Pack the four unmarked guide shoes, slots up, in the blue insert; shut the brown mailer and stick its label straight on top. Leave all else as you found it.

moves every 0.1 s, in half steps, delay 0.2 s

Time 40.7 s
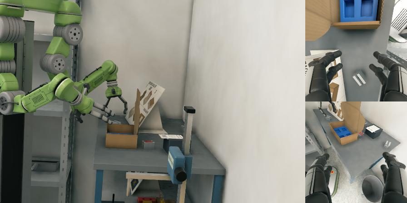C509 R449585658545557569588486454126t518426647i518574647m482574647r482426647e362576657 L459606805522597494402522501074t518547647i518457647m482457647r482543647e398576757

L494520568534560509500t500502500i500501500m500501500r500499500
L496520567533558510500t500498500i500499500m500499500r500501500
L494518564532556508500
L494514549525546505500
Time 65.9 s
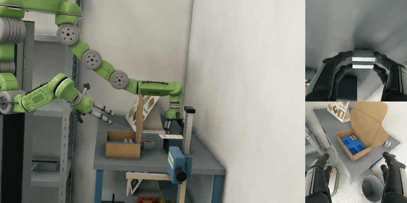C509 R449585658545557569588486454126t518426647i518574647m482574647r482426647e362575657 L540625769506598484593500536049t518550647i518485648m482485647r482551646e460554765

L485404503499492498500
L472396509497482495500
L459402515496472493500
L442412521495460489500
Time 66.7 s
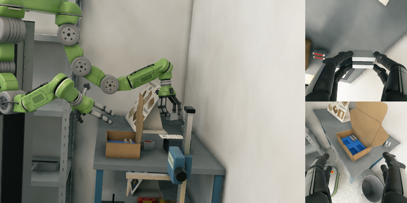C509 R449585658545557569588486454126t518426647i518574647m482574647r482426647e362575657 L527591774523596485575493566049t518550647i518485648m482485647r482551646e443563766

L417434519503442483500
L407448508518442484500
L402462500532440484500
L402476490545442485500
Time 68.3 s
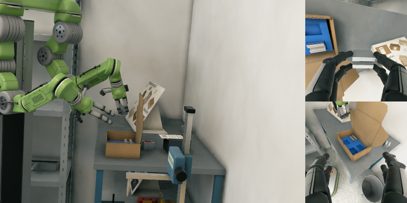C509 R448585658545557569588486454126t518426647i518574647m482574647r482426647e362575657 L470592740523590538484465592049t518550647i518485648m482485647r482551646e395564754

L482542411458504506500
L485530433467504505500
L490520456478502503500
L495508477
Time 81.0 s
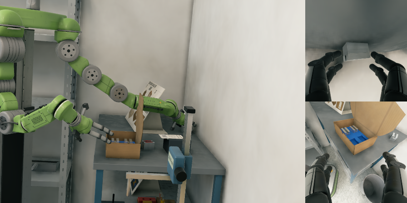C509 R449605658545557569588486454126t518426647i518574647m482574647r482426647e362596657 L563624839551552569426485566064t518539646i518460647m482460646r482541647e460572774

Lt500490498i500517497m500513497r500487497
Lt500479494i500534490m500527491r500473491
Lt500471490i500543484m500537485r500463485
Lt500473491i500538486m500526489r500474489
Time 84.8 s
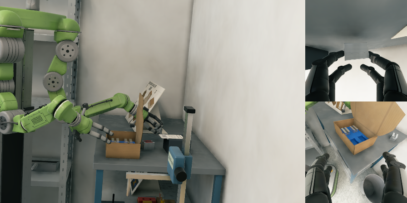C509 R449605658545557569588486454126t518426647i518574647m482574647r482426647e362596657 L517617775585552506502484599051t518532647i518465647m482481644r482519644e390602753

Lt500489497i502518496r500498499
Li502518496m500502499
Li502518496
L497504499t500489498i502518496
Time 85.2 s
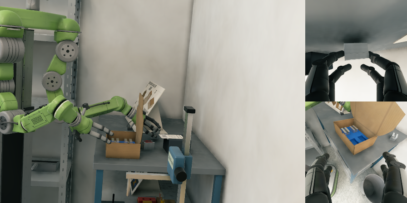C509 R449605658545557569588486454126t518426647i518574647m482574647r482426647e362596657 L516620775585552506503484599051t518532647i518465647m482482644r482519644e389602752

L497516499i502519496m500501500r500499500
L498518501t500488498i502520496m500502500r500498500
L498510501i502520496
Li502519496m500501500r500499500
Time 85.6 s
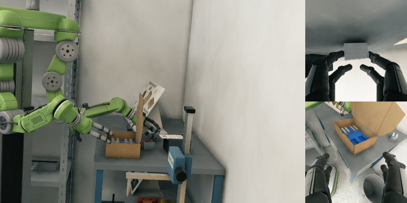C509 R449605658545557569588486454126t518426647i518574647m482574647r482426647e362596657 L516623775585552506503484599051t518532647i518465647m482483643r482517644e389602752

Lt500489497i502518496m500498500r500502500
Lt500490498i502516497m500496501r500503501
Lt500495499i501508499m500498500r500501500
Lt500500501i500501500m500502500r500499500
Lt500501500i500499500m500502500r500499500
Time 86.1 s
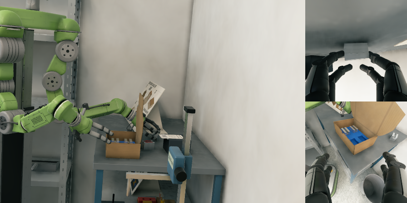C509 R449605658545557569588486454126t518426647i518574647m482574647r482426647e362596657 L516623775585552506503484599051t518532647i518465647m482482644r482518644e389602752

Lt500501500i500498500m500500499r500501500
Lt500501499i500498500m500498500r500502500
Lt500502500i500497500m500496500r500503500
Lt500508499i500492499m500485502r500515501
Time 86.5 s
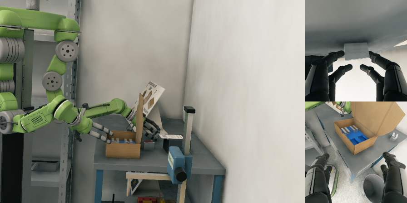C509 R449605658545557569588486454126t518426647i518574647m482574647r482426647e362596657 L516623775585552506503484599055t518534647i518463647m482483643r482518644e389602752

Lt500511500i500489500m500477503r500522503
Lt500507499i500493499r500520502
Lt500502500i500498500m500487501
Li500502499m500494500r500506500
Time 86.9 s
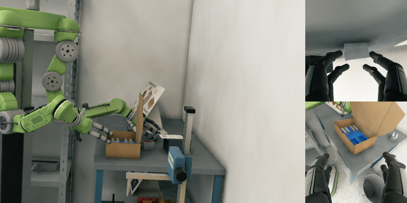C509 R449605658545557569588486454126t518426647i518574647m482574647r482426647e362596657 L516623775585552506503484599072t518543647i518455647m482467646r482534646e389602752

Li500503500
L497486502499500503500i500503500
L494466502499500506500
L496456505499504520500
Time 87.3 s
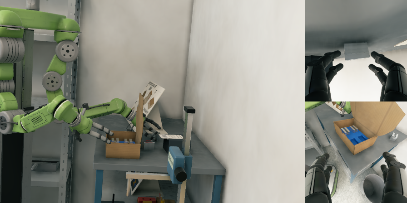C509 R449605658545557569588486454126t518426647i518574647m482574647r482426647e362596657 L516623775585552506503484599072t518543647i518456646m482458646r482542646e389602752

L498460511498508544500
L499468517496512560500
L499476520496512567500
L499482520496512567500
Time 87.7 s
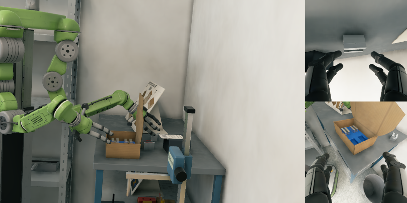C509 R448605658545557569588486454126t518426647i518574647m482574647r482426647e362596657 L515616776573569502510487599070t518543647i518457647m482458646r482543646e403599756

L499482517496510563500e624436536
L500484514498508552500e601446530
Re500500500 L499488510500506536500e570454519
L498494504499504520500
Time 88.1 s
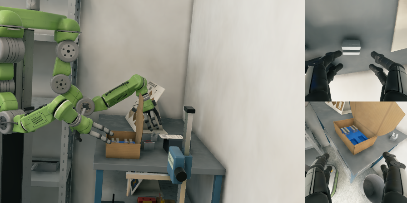C509 R449605658545557569588486454126t518426647i518574647m482574647r482426647e362595657 L514613779536593495521497598070t518543647i518457647m482458646r482543646e427587763

hold
hold
L498496501501500502500
L498498501
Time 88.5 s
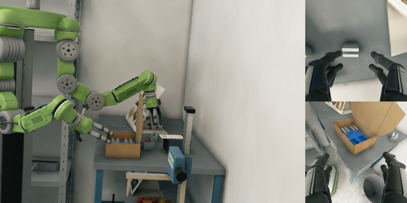C509 R449605658545557569588486454126t518426647i518574647m482574647r482426647e362596657 L514613780524597494524500597070t518543647i518457647m482458646r482543646e432584765

hold
Lt500480500i500488500m500488500r500488500
Lt500481501r500489501
Lt500481500i500488500m500489500r500489501
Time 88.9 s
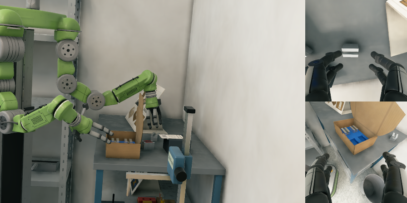C509 R449605658545557569588486454126t518426647i518574647m482574647r482426647e362596657 L514613781523597494524500597070t518543647i518457647m482458646r482543646e432583765

Lt500491499m500493500r500489500
Lr500489499
Lm500497500r500489499
Lt500499500i500499500
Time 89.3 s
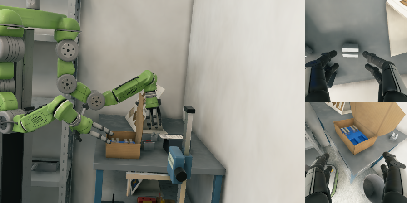C509 R449605658545557569588486454126t518426647i518574647m482574647r482426647e362596657 L514613781523597494524500597061t518521647i518444647m482445646r482529647e432584765

hold
hold
hold
L503512498501500504500
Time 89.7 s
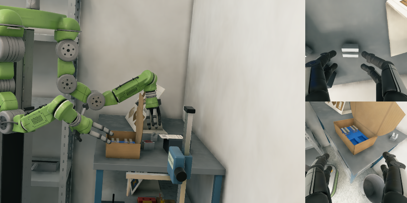C509 R449605658545557569588486454126t518426647i518574647m482574647r482426647e362596657 L514613781523597494524500597060t518520646i518443647m482443646r482520646e432584765

L507530496503500508500
L508544495503498508500
L505548497502498506500
L502542499
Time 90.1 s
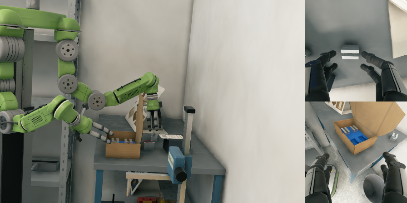C509 R449605658545557569588486454126t518426647i518574647m482574647r482426647e362596657 L516618780519598496523500597060t518520646i518443647m482443646r482520646e434584764

L500528500501500502500
L497514499
hold
hold
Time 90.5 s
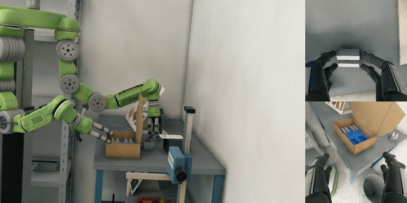C509 R449605658545557569588486454126t518426647i518574647m482574647r482426647e362596657 L516625780516599496523500597060t518520646i518443647m482443646r482520646e434586764

hold
Lt500493500i500508500m500508500r500493500
hold
hold
Lt500496500i500504500m500504500
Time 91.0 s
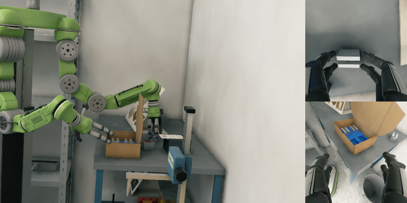C509 R449605658545557569588486454126t518426647i518574647m482574647r482426647e362596657 L516625780517599496523500597054t518516647i518446647m482446646r482517646e434586764

Lt500495499i500507499m500507500r500495499
Lt500493498i500508499m500509500r500493499
Lt500492497i500509499m500511500r500491498
Lt500491497i500512500m500513501r500490498
Lt500490496i500514501m500515501r500489497
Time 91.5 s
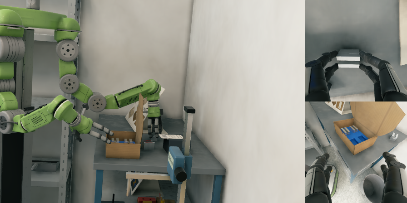C509 R449605658545557569588486454126t518426647i518574647m482574647r482426647e362596657 L516625780517599496523500597050t518514647i518448646m482449646r482515647e434586764

hold
hold
L497474499
L493448500
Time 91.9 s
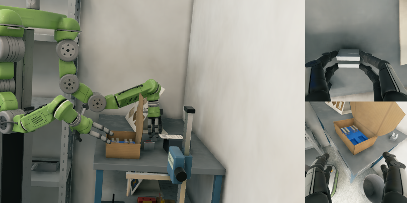C509 R449605658545557569588486454126t518426647i518574647m482574647r482426647e362596657 L516625780517599496523500597049t518514647i518449647m482449647r482514648e434586764

L478422503493494500500
L453414505487486502500
R496498501 L419426508478478503500
L393450505475476502500
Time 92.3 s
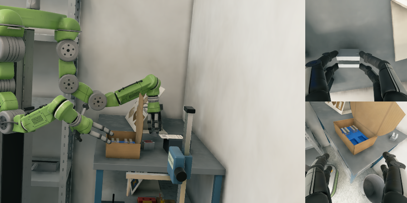C509 R449605658545557569588486454126t518426647i518574647m482574647r482426647e362596657 L513614780517598494520503598049t519514647i518449647m482449647r482514648e433581765

L381466487486486497500
Re502502499 L385470463502502489500e383500457
L402476442520520482500
L498496497500500500500e503500501
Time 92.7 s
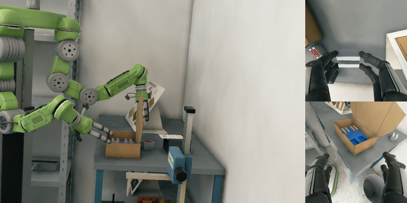C509 R449605659545557569588486454126t518426647i518574647m482574647r482426647e362596657 L492605779520597485508513599049t519514647i518449647m482449647r482514648e412579761

Le552490525
hold
L501504504
L496496501
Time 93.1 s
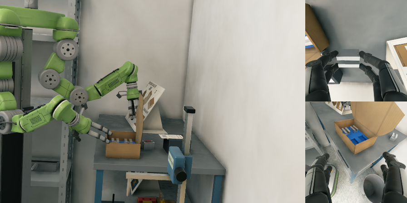C509 R448605658545557569588486454126t518426647i518574647m482574647r482426647e362596657 L489604777522597486509512599049t519514647i518449647m482449647r482514648e412579761

R492498498
R496502486497490495500t500506500i500494500m500494500r500506500
R502508470491476487500t500512500i500489500m500489500r500511500
R506514451486462478500t500511500i500489500m500489500r500511500
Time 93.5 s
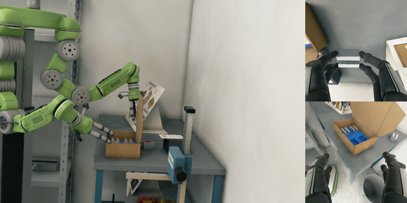C509 R448605658544557569588486455126t518426647i518574647m482574647r482426647e363596657 L489604778522597486509512599049t519514647i518449647m482449647r482514648e412579761

R507520438480452473500t500509499i500489499m500489499r500511499
R505520435479448471500t500506500i500489500m500489500r500511500
R503518436479450471500t500505500i500489500m500489500r500511500
R503518436479452471500t500506500i500488500m500488500r500512500
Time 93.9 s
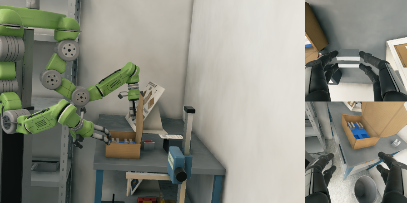C509 R450609648533559574593467485103t518440647i518559647m482559647r482441647e373591647 L489604777522597486509512599049t519514647i518449647m482449647r482514648e412579761

R505518435477450472500t500507500i500489500m500489500r500511500
R502518434476446470500t500508500i500490500m500490500r500510500
R504518433475444469500t500508500i500495500m500495500r500505500
R506520432475446469500t500508500i500497500m500497500r500503500
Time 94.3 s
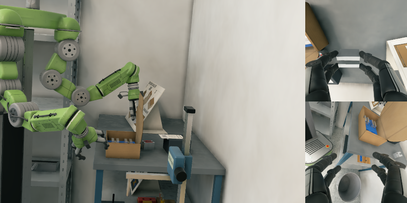C509 R451613634518565574582449524082t518448647i518545647m482545647r482454647e383577637 L489604777522597486509512599049t519514647i518449647m482449647r482514648e412579761

R506520432475446469500t500499500i500497500m500497500r500503500
R505520430475446469500t500507500i500483498m500483498r500517498
R503518431475446469500t500502500i500499500m500499500r500501500e534482468
R503518431474446467500t500504500i500503500m500503500r500497500e529488471 Le503498501
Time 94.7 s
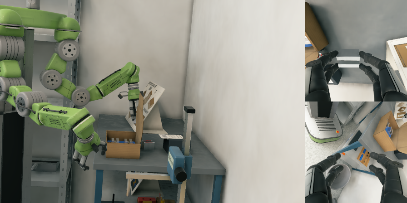C509 R452618619505574568551440561071t518454647i518541647m482541647r482459647e392568628 L489604777522597486509512599049t519514647i518449647m482449647r482514648e412579761

R504520433474446467500t500501500
R504520433475444469500
R504520433475446469500e514498481
R504520433474446467500
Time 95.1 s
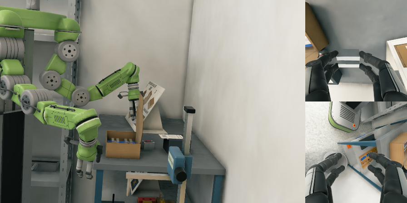C509 R452622604498583555508445583066t518458647i518540647m482540647r482460647e397568622 L489604777522597486509512599049t519514647i518449647m482449647r482514648e412579761

R504520433474446467500
R504522433475446466500
R503522431475446466500
R503522431474446467500
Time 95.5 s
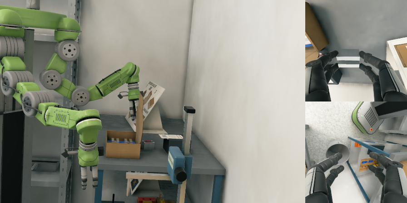C509 R453626592498591542468460586066t518459647i518541647m482541647r482459647e398568619 L489604777522597486509512599049t519514647i518449647m482449647r482514648e412579761

R504520433474446467500
R502518437475450469500
R500516452482462476500
R501510468487476484500
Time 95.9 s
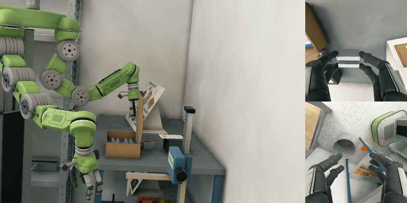C509 R455632575507596527426488566066t518459647i518541647m482541647r482459647e397570615 L489604777522597486509512599049t519514647i518449647m482449647r482514648e412579761

R500504486492490491500
hold
hold
hold
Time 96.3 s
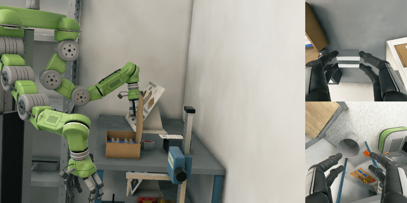C509 R455634569513597521416500554066t518459647i518541647m482541647r482459647e395571614 L489604777522597486509512599049t519514647i518449647m482449647r482514648e412579761

hold
hold
R497498502
hold
hold
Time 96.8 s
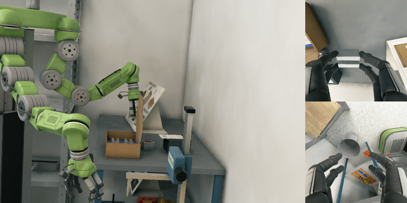C509 R455634569513597521416500554066t518459647i518541647m482541647r482459647e395571614 L489604777522597486509512599049t519514647i518449647m482449647r482514648e412579761

hold
R497496502
R497492502e502492499 L498500501e500498500
R498484501e502482499 Le499494498
R498476501e502474499 Le497492499
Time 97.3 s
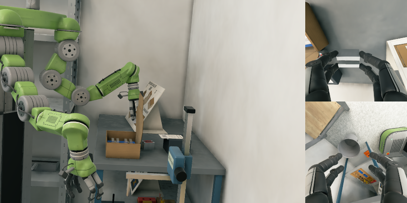C509 R455633570513597521416500554066t518459647i518541647m482541647r482459647e395571615 L489604777522597486510512599049t519514647i518449647m482449647r482514648e412579761

R497470502e502470499 Le496492498
R497466502e502464499 Le496488498
R498462501e502460499 Le493486497
R498460501e502460499 Le493484497
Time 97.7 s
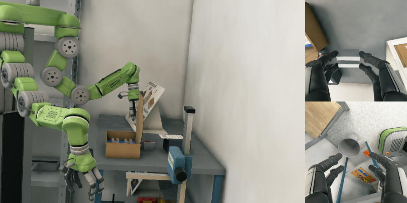C509 R455627570513597520416500554066t518459647i518541647m482541647r482459647e395565615 L489604777522597486510512599049t519514647i518449647m482449647r482514648e411577760

R497458502e502462499 Le493484497
R497458502e502462499 Le493484497
R498460501e502462499 Le493484497
R498464501e502464499 Le495484496
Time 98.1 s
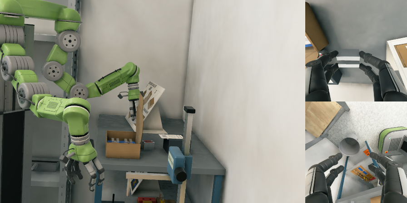C509 R455619570513597520416500554066t518459647i518541647m482541647r482459647e395558615 L489604777522597486510512599049t519514647i518449647m482449647r482514648e410573760

R498470501e502466499 L498496501e493482497
R498476501e503466501 Le493482497
R498484501e503476501 Le496488498
hold
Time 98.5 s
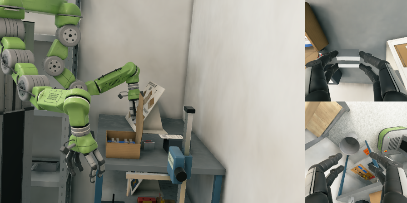C509 R455613570513597520416500554066t518459647i518541647m482541647r482459647e395552615 L489604777522597486509512599049t519514647i518449647m482449647r482514648e409571759

hold
hold
hold
hold
R497498502
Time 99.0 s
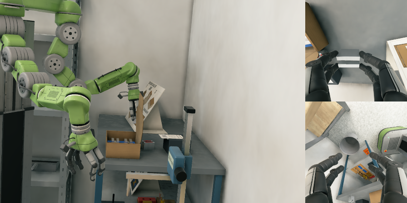C509 R455612570513597521416500554066t518459647i518541647m482541647r482459647e395550615 L489604777522597486509512599049t519514647i518449647m482449647r482514648e408569759

L499496498 B500500501
L501496497 B500499502
L501498497500502500500 B500499503
L502498496 B500498504
L504498495500502500500 B500498505
L506498494500502500500 B500498506
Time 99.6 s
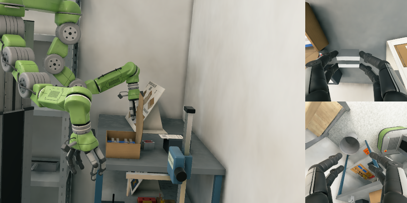C509 R456612570513597521416500554066t518459647i518541647m482541647r482459647e396550615 L489604777522597486510512599049t519514647i518449647m482449647r482514648e408569759

L505498492499504498500 B501498507
L506498491 B501497508
L508498490500504500500 B500496509
L510498489500504500500 B500496510
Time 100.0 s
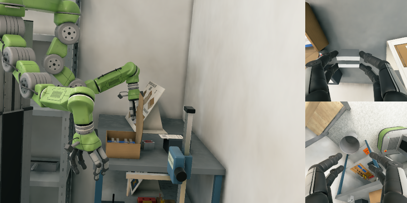C509 R458612571513597521415500552066t518459647i518541647m482541647r482459647e397550615 L489604777522597486510512599049t519514647i518449647m482449647r482514648e408569759

L508496487500504500500 B500496511
L508496487500504500500 B501496511
L512498485500506500500 B501495512
L513498484499506498500 B501495513
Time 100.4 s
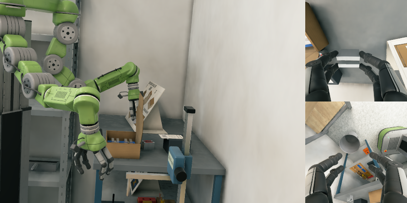C509 R462612573512597521413500549066t518459647i518541647m482541647r482459647e400550614 L489604777522597487509511599049t519514647i518449647m482449647r482514648e407569759

L515498483499506498500 B500495514
L514498481500506500500 B500495515
L514498481498506501500 B501494516
L514496481499506498500 B501494517
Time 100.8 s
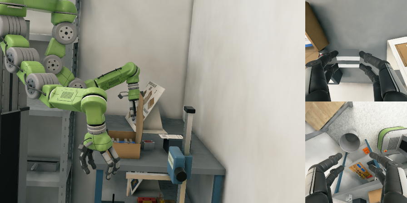C509 R467612575511597522411500546066t518459647i518541647m482541647r482459647e403550614 L490604777522597487510511599049t519514647i518449647m482449647r482514648e407568759

L516498480499508498500 B501493518
L517498479500508500500 B501493518
L519496478500508500500 B501493519
L520496475500508500500 B501493519
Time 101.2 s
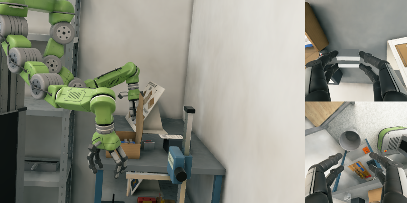C509 R474612579510597522409500541066t518459647i518541647m482541647r482459647e408550614 L489604777522597486510512599049t519514647i518449647m482449647r482514648e407568759

L518498476499508498500 B501493520
L520498475499508498500 B501492521
L520498475500508500500 B501492522
L521496474500508500500 B501492522
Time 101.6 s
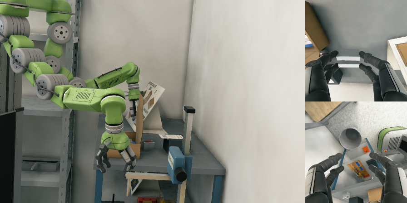C509 R480612582509597523407500536066t518459647i518541647m482541647r482459647e411550614 L490604776522597486510512599049t519514647i518449647m482449647r482514648e407567759

L522498471499510498500 B501492522
L522498471499510498500 B501491523
L522496471500510500500 B501491524
L522496471500510500500 B501491524
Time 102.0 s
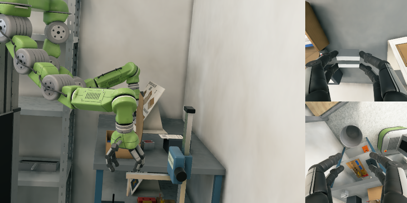C509 R488612588507597523404500529066t518459647i518541647m482541647r482459647e418550615 L490604776522597486510512599049t519514647i518449647m482449647r482514648e407567759

L524498470499510498500 B501491524
L524498470499510498500 B501491525
L524498470500510500500 B501491525
L524496470500510500500 B501491525
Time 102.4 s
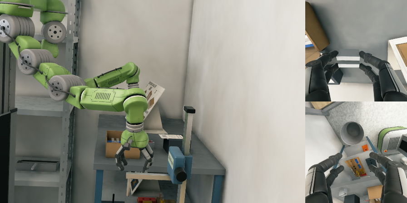C509 R496612594506597524403500522066t518459647i518541647m482541647r482459647e424550616 L490604776522597486511512599049t519514647i518449647m482449647r482514648e406566758

L525496469499510498500 B501490525
L525498469499510498500 B501490526
L524498467500510500500 B501490526
L524496467500510500500 B501491526
